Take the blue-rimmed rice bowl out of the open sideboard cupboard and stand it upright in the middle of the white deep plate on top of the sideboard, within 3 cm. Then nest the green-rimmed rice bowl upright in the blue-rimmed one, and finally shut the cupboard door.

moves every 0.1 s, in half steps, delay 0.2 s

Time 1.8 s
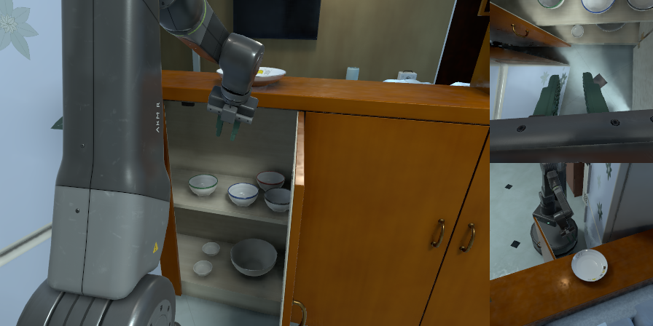C525 R487573445480588544596526492028e470474342

R502584566525472490500
R504586563527474491500
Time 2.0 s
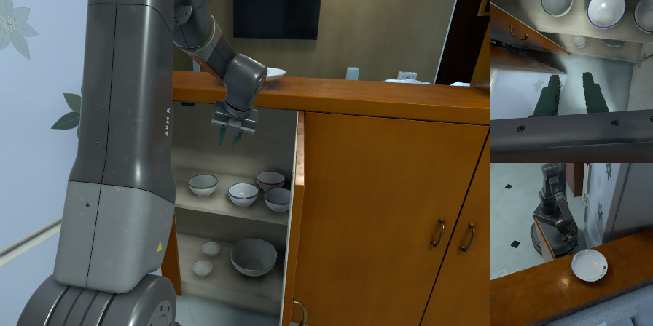C525 R488583453478585548597523505028e472478351

R503586560528476489500
R503588557527476487500
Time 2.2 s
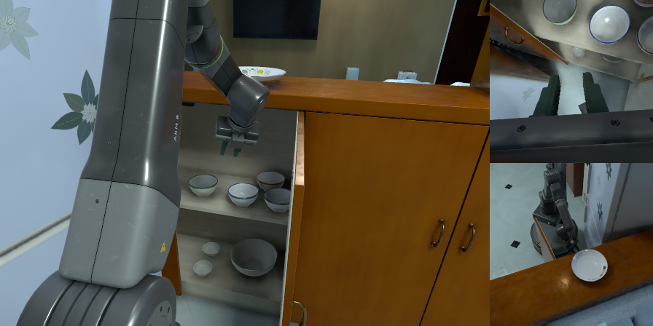C525 R489592460476581553597518517028e475483360

R503588557527478487500
R503590555529480488500
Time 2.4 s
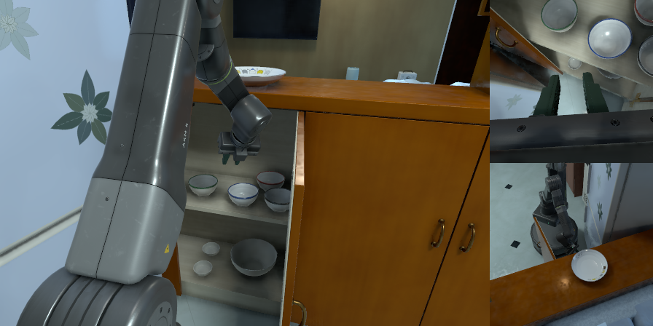C525 R489602467474576559596511527028e478489369

R505592552530480486500
R503588547528482485500
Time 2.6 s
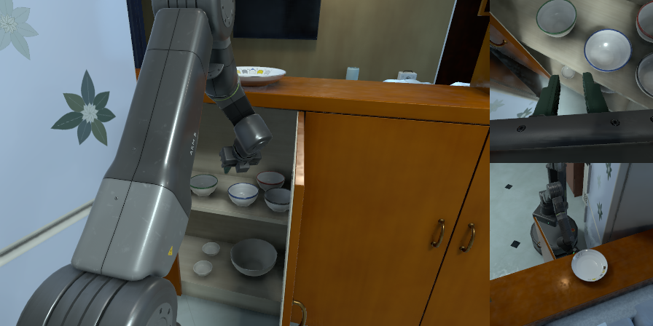C525 R490613473473572564593503535028e481497377

R503580542528486485500
R503566535524488488500
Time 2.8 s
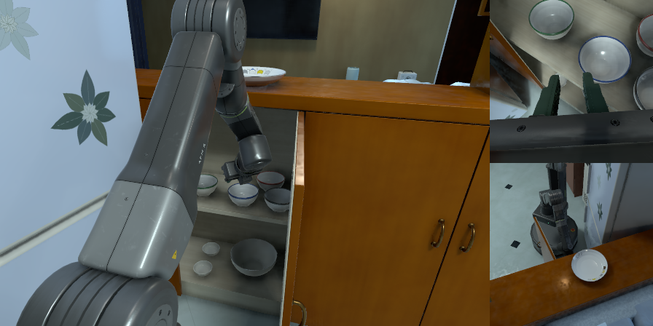C525 R491623479472566570591494542028e485505384

R501548525516492490500
R500526513510496494500
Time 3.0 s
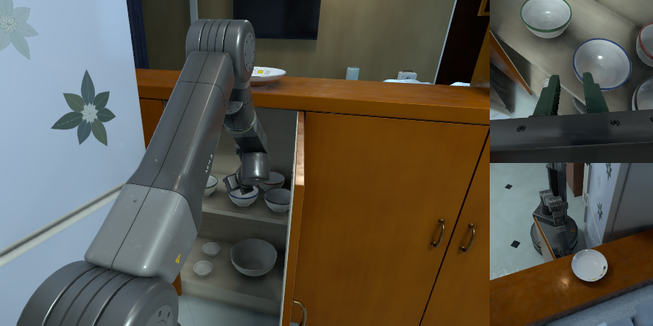C525 R492632483473561574588484545028e489514390

R498506504505498498500
R498498499
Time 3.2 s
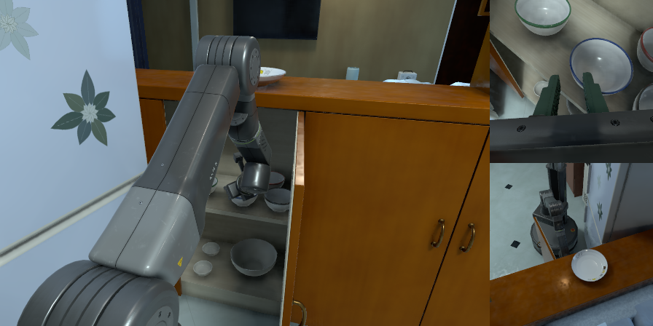C525 R492637486473559576586479546028e492520394

hold
hold
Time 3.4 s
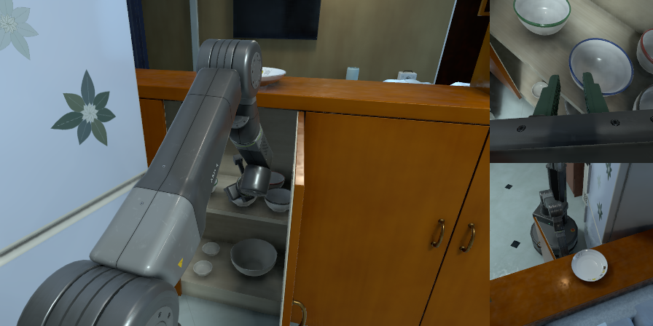C525 R492637486473558577586478547028e493522394

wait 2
R496496498
hold
R499496497
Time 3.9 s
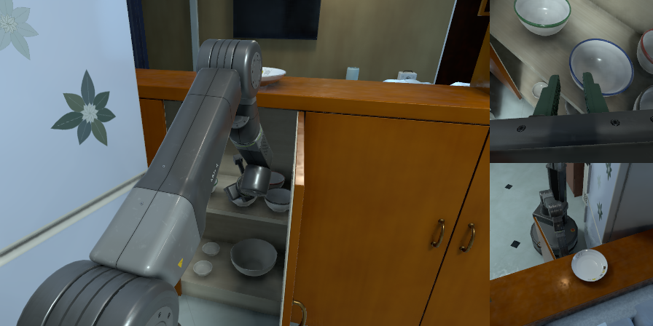C525 R492637486473558577586478547028e493522394

hold
hold
R493504514
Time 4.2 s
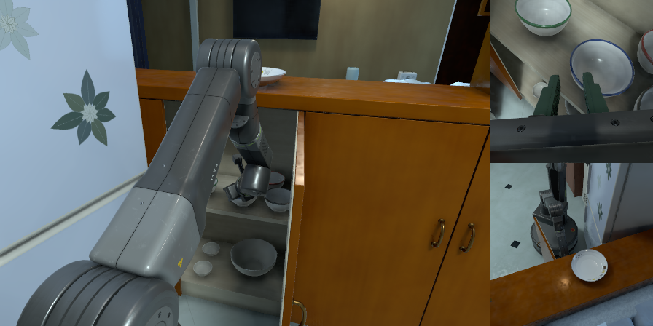C525 R492637486473558577586478547028e493522394

R486512529
R480520539
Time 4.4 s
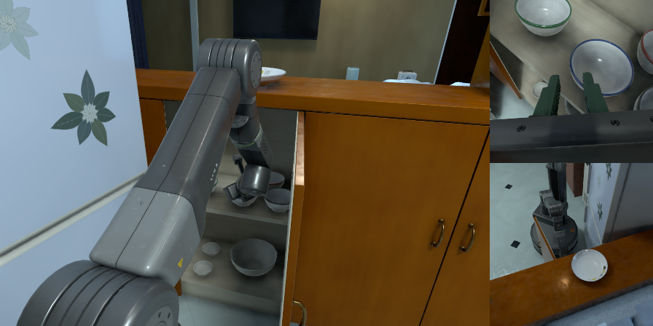C525 R492637486473558577586478547028e493522394

R479524546
R481528542
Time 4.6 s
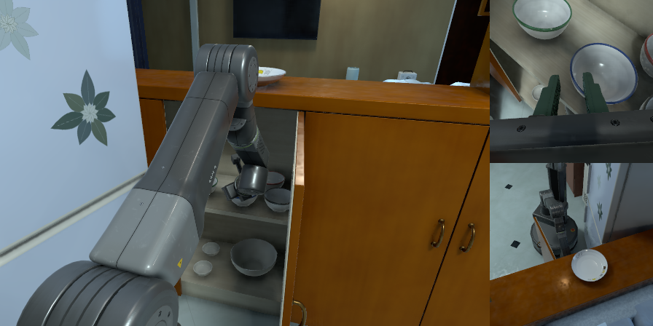C525 R490639490473558577586478547028e491524396

R488530532
R494526521
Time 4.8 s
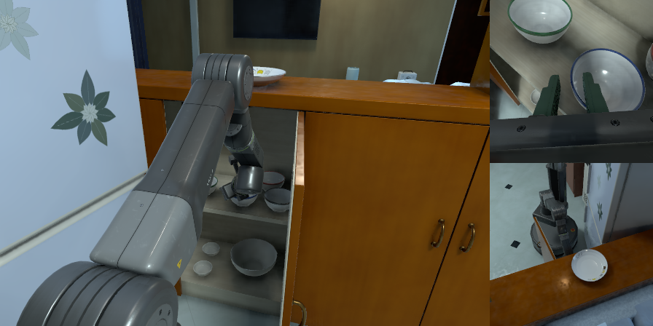C525 R488642496472558577586478547028e489528399

R498520513
R500510504
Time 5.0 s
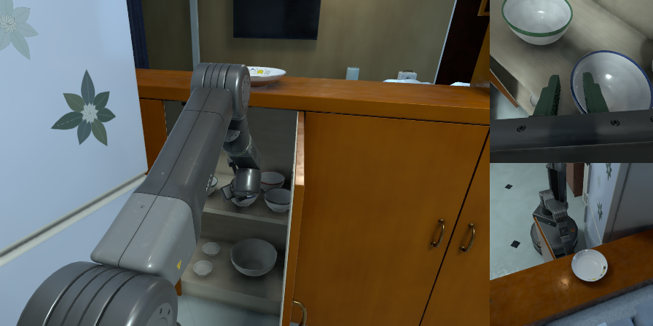C525 R486646499472558577586479547028e488533402

hold
hold
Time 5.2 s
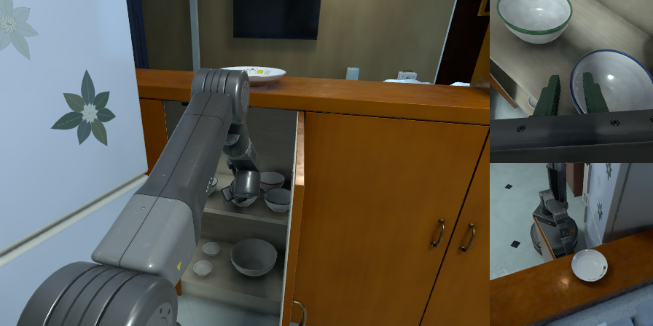C525 R486648500473558577586478547028e488536403

R501496498500500500472
hold
hold
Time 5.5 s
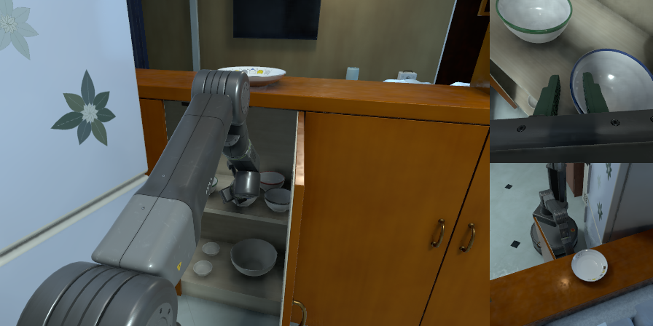C525 R486648500473558577586478547028e488536403

hold
hold
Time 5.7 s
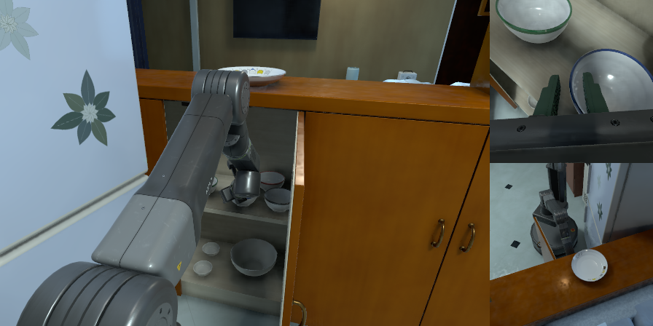C525 R487648500473558577586478547028e488536403

hold
R498496499
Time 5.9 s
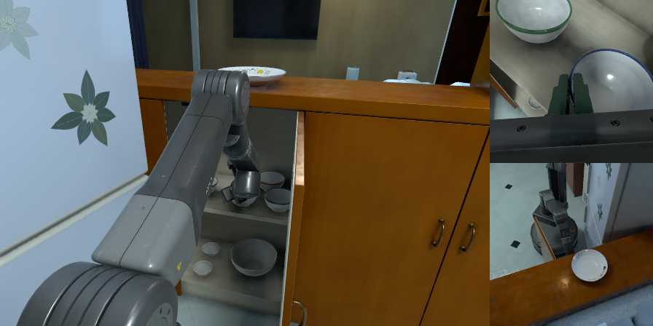C525 R487648500473558577586479547005e488536403

R500482500
R500466500
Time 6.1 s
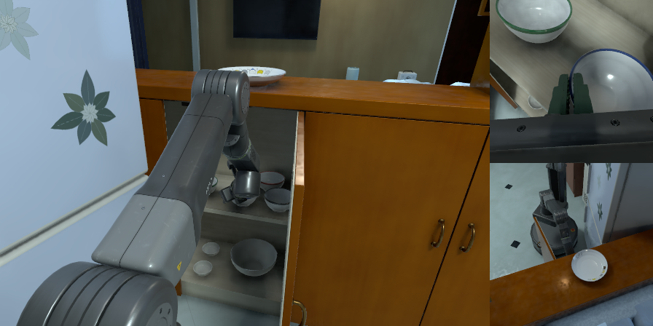C525 R486648500472558577586479547005e488536403

R501460498
R499466497
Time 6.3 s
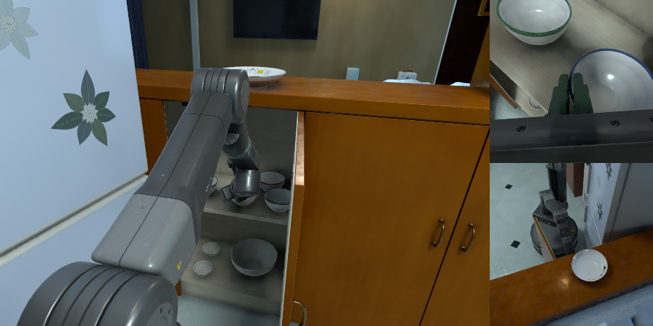C525 R487646500472558577586479547005e488535403

R499480497
hold
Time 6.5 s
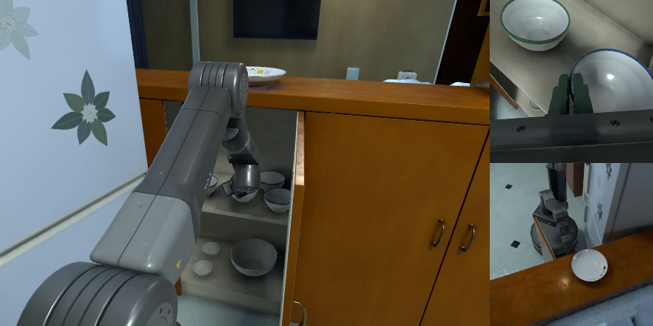C525 R487642500473558577586479547005e487532401

R500496500
hold
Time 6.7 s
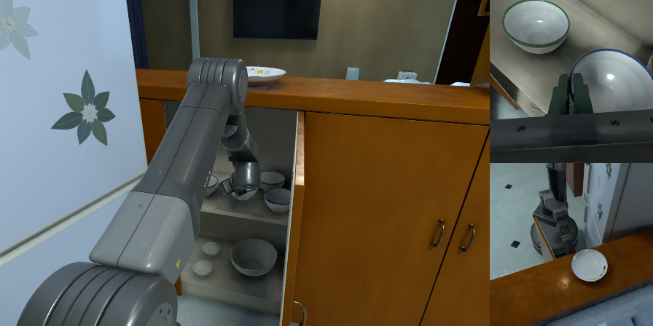C525 R486641500472558577586479547005e487531401

R500494496
R498480486
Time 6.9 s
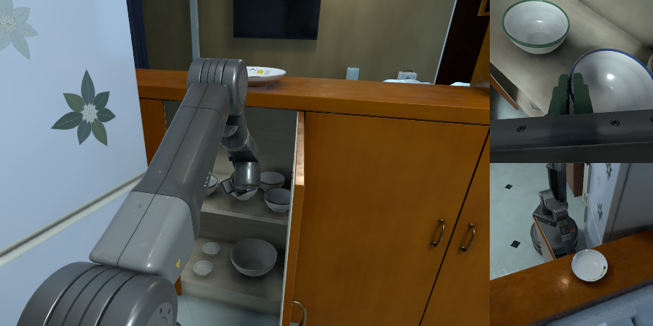C525 R487641500472558577586479547005e487531401

R497462471
R495446453500502500500
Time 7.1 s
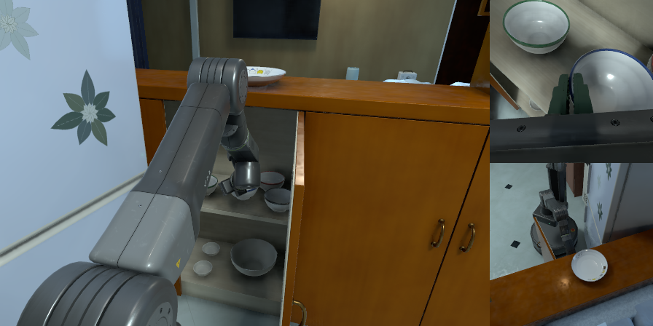C525 R486639499472558577586479547005e487529400

R489436436
R487432424500502500500
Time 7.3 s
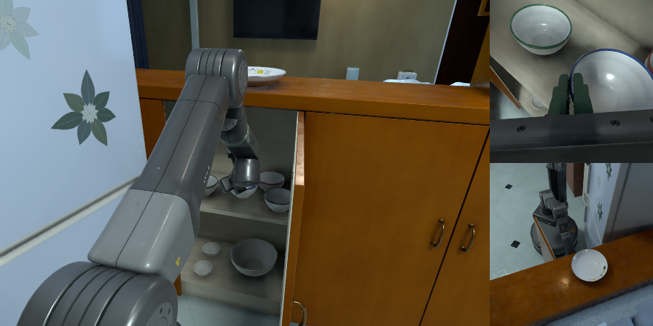C525 R486636496473558577586479546005e487526399

R483430418499502502500
R482426419
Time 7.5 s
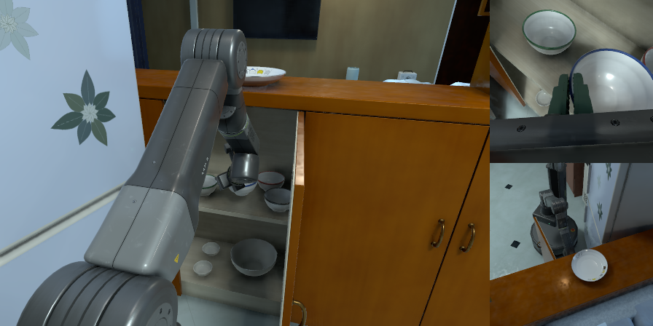C525 R485628488474558577587479545005e486518394

R484422425
R486416430500500500500
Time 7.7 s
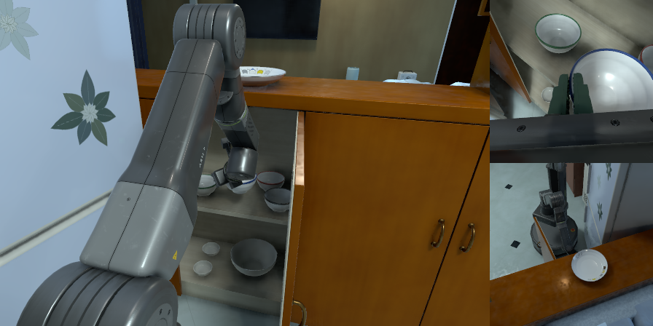C525 R483621479474558577587480545005e485509387

R488412436499502502500
R489406443
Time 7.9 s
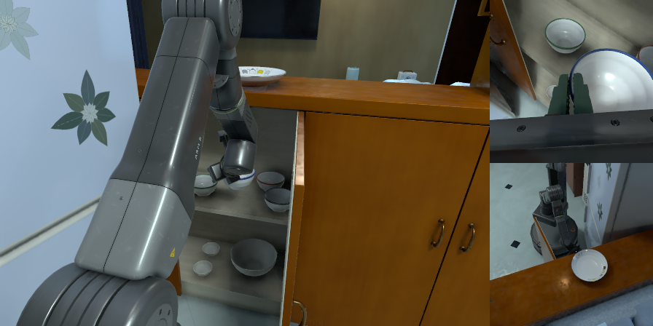C525 R481612471474558577587480545005e484500380

R490402448500498500500
R492398453
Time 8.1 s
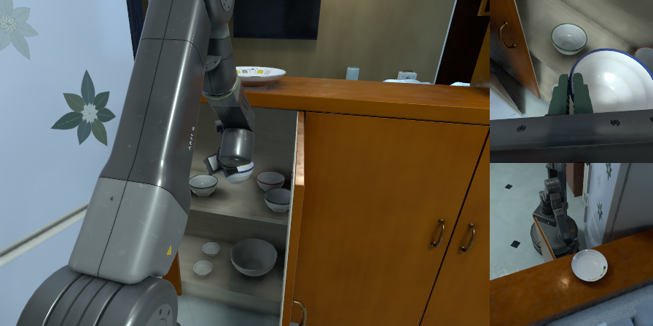C525 R480603465474558577588481544005e481492371

R496396460
R497394467
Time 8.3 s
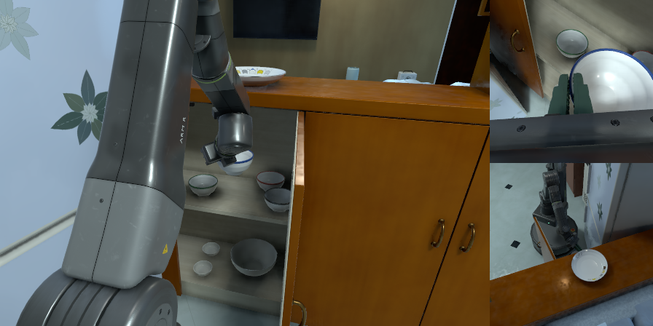C525 R479592459474558577588481544005e478484361

R498394472501498498500
R498392477
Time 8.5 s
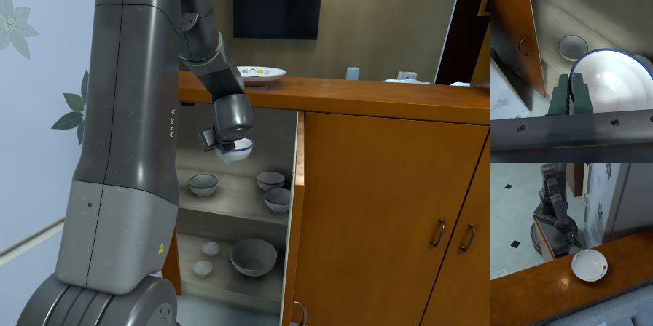C525 R479580455473558577588481545005e474479351

R501392480502498501500
R503392486502498501500
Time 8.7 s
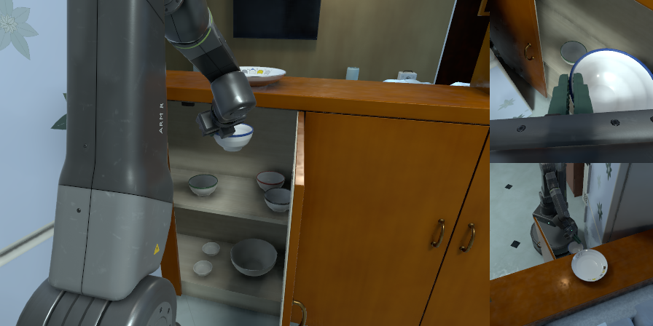C525 R478569452473558577587481545005e471474341

R505392491
R504390500501496498500
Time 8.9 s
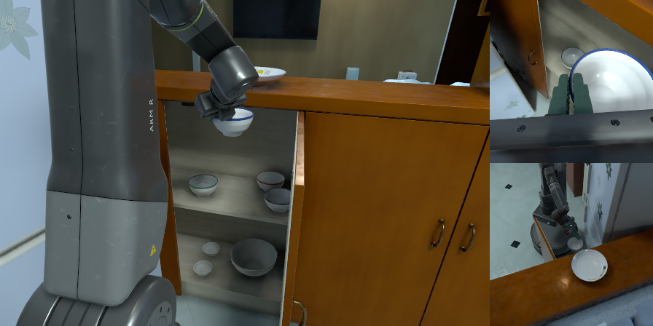C525 R478557450472558576587481546005e469472333

R506392510501494498500
R512400529502494501500
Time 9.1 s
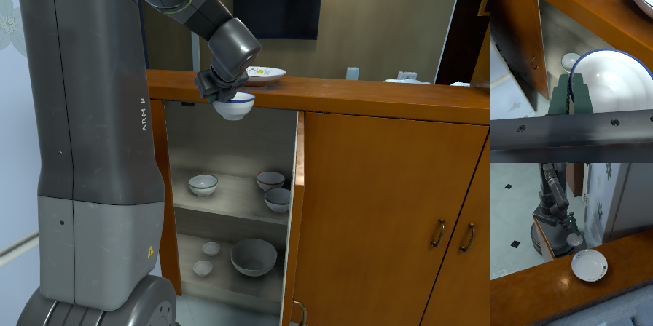C525 R479545450472558576587481546005e468470326

R517408547502492501500
R520424566502490501500
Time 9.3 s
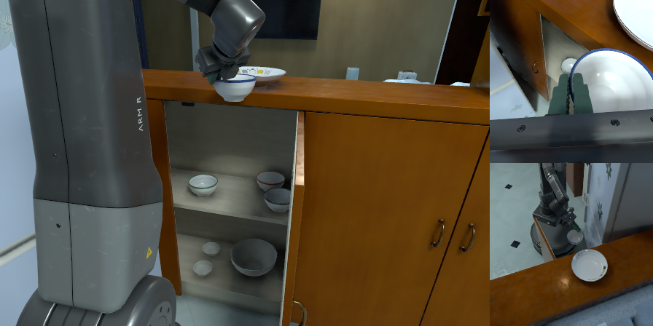C525 R480534451470559575585481548005e467469323

R524442581503490499500
R525464593503490499500
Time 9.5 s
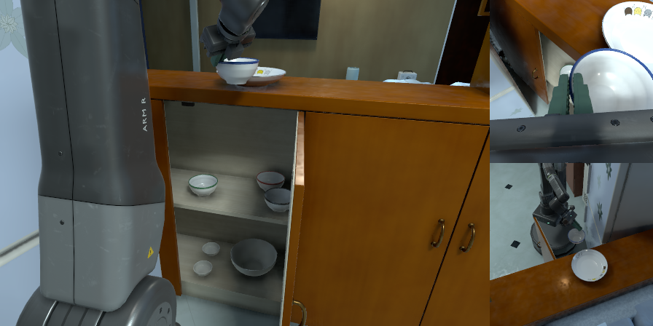C525 R482522460467558574583481552005e469471330

R524482599502490501500
R525496602502490501500
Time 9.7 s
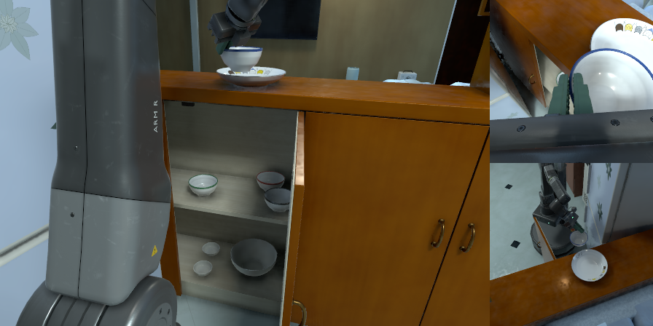C525 R485519467465558573581481555005e470472335

R526504600503490499500
R524508590503492499500
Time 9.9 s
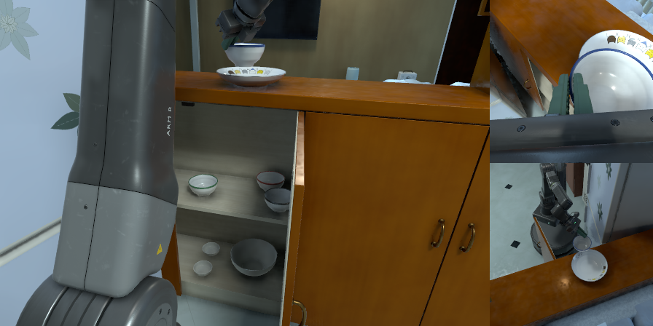C525 R488518482461559571579481559005e476480353

R519510579503492499500
R512508560
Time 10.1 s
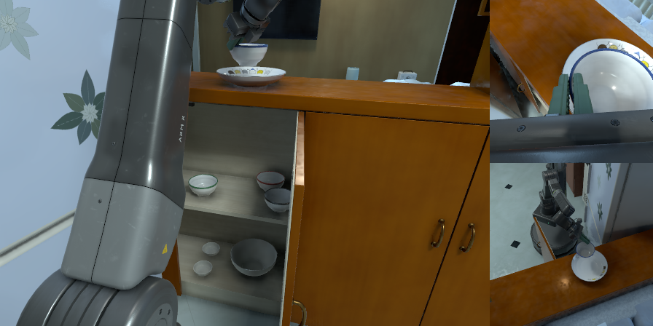C525 R490519490459559570577481561005e478483359

R509506540502498501500
R504500518502498501500
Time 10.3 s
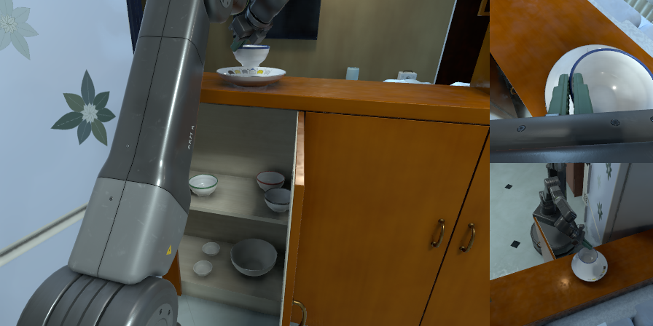C525 R493521499457559569575481563005e481491370

hold
R499496497
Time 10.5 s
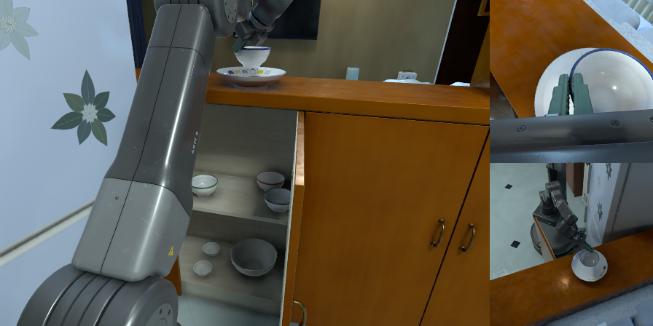C525 R493522502456558568575481564005e482495375

hold
R499500497
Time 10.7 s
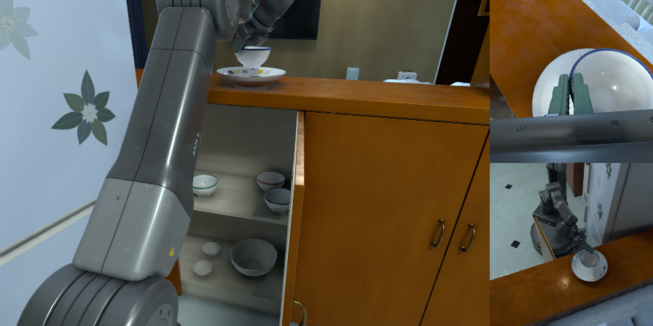C525 R494522503456558568574481564005e483496376

R499512497
R496526498
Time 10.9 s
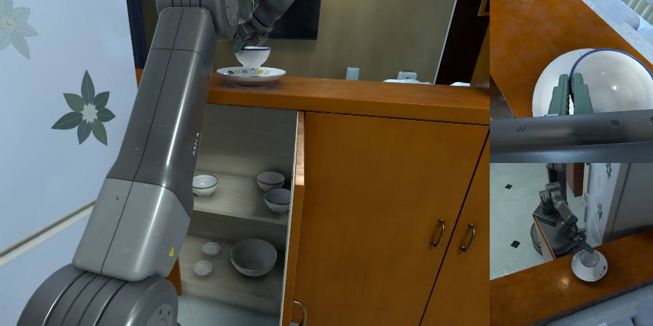C525 R493522503456558568574481564005e483496376

R496538498
R497542496
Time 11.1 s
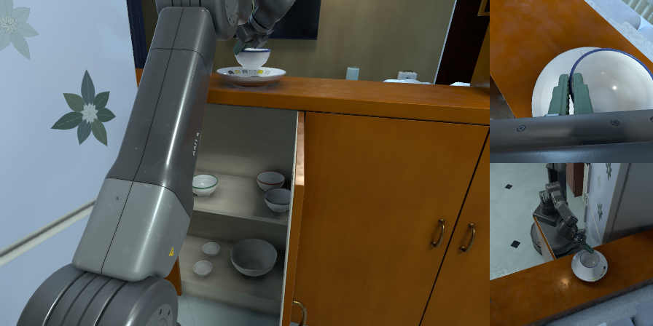C525 R493524503456558568574481564005e483496376

R499534497
R499522497500500500523
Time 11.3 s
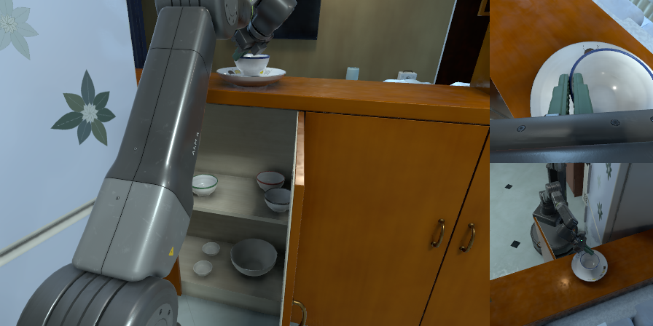C525 R493529503456558569574481564005e482496376

R499512497
hold
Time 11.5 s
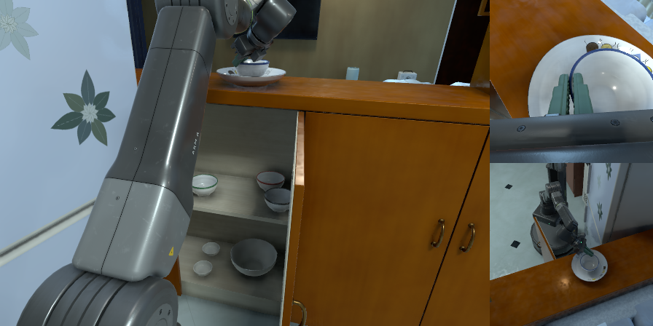C525 R493533503456558568574481564005e482496376

hold
hold
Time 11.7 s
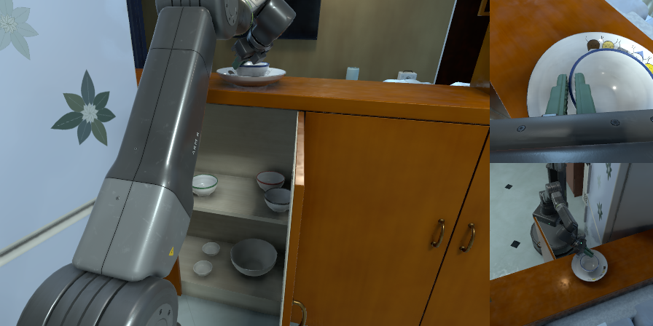C525 R493534503456558568575481564020e483496376

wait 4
R500498496
hold
hold
R499498497
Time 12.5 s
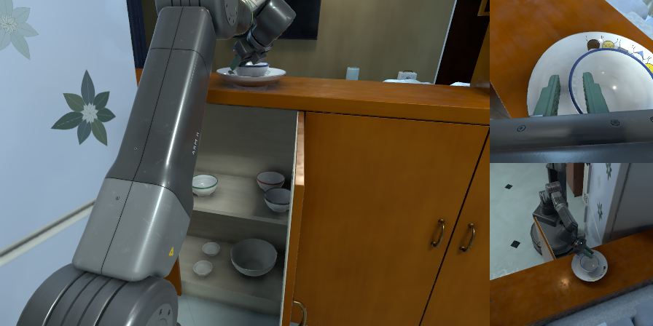C525 R493534503456558568574481564028e483496376

hold
R500494496
R502478487
R508462475500502500500
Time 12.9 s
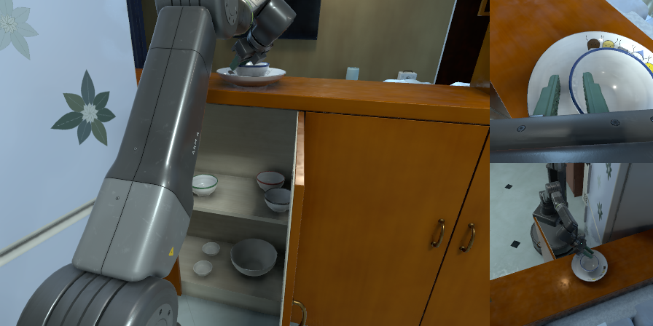C525 R493534503456558568574481564028e483496376

R522456457
R532464440497500501500
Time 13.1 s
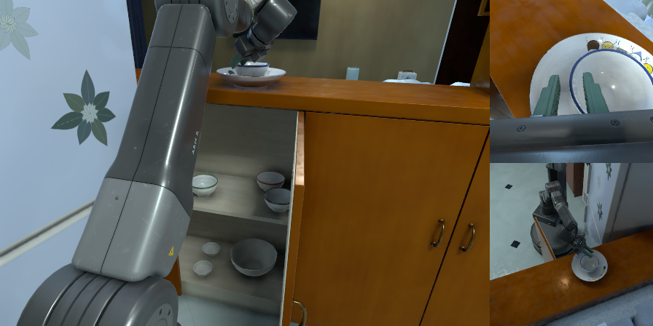C525 R493531501456558568575481564028e483495375

R526480426495498502500
R506500418492498503500
